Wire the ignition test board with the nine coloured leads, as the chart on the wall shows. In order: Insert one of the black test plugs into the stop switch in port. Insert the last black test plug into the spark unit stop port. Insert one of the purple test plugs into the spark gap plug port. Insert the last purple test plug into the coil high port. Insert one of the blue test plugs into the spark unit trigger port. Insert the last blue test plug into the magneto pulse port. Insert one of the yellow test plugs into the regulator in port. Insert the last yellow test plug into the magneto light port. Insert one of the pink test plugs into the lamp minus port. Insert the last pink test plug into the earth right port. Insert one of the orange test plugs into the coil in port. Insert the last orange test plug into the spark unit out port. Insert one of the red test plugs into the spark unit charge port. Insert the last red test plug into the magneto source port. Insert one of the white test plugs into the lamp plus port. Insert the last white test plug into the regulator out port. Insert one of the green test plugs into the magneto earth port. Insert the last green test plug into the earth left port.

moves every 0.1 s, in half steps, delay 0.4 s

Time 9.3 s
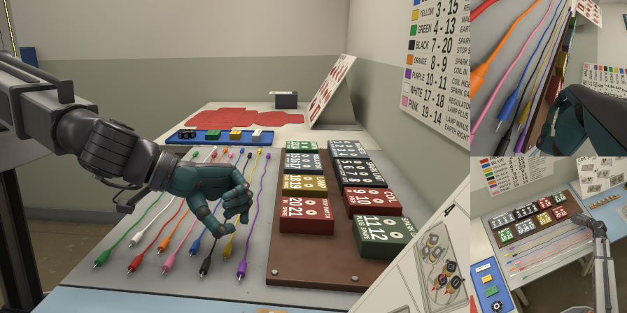C517 R502564373566558451559501581006t517530604i518566605m507536587r491531579l482532571e436529389

R509506505501476502500
R507504501501484502500
R504502500503492501500
R503500501
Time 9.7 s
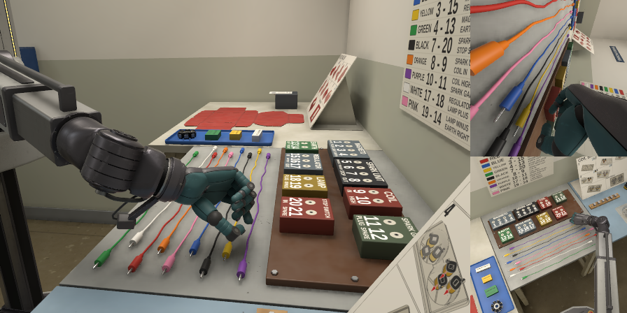C517 R505566375576558470536501593006t517530604i518566605m507536587r491531579l482532571e440531380

hold
hold
R499500498499504507500
R498500496500508515500
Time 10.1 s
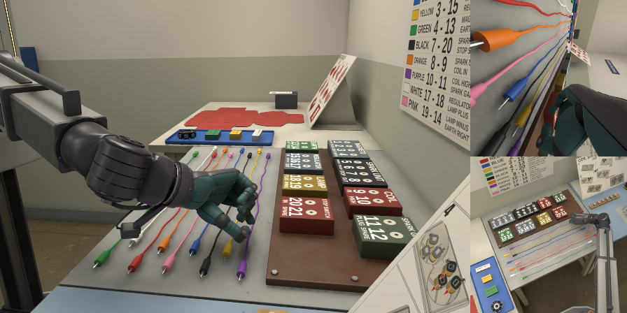C517 R507566376579558480524500597006t517530604i518566605m507536587r491531579l482532571e444531375

R498500496503514521500
R496500495503518525500
R496500495502522528500
R496500495500524529500
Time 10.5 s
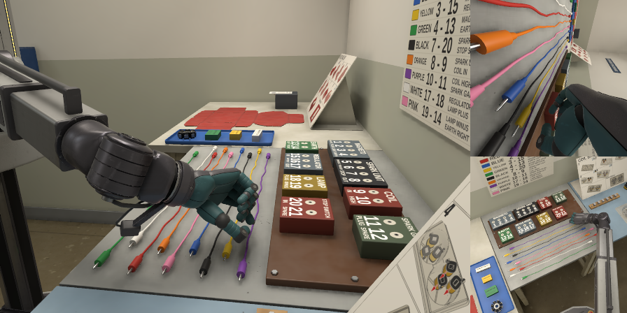C517 R506566376576561479526501597006t517530604i518566605m507536587r491531579l482532571e444531376

R495500494499526527500
R494500492498526525500
R495500494498528525500
R495500494497530523500
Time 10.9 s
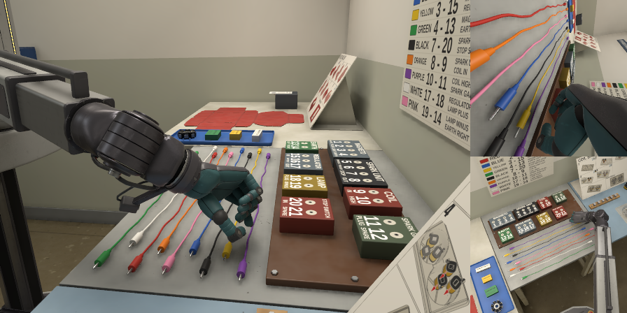C517 R505567375560575470539506592006t517530604i518566605m507536587r491531579l482532571e447525379

R495500494494530520500
R496500495493530519500
R495500494492532517500
R493500494489532514500
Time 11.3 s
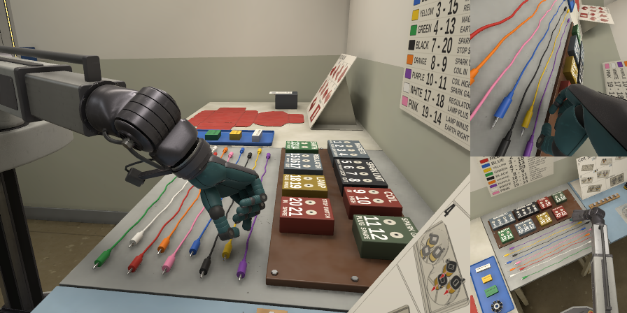C517 R502567373537583459555516582006t517530604i518566605m507536587r491531579l482532571e451519384

R492500493488532512500
R493502494487532510500
R495502494485532507500
R492500493484534503500
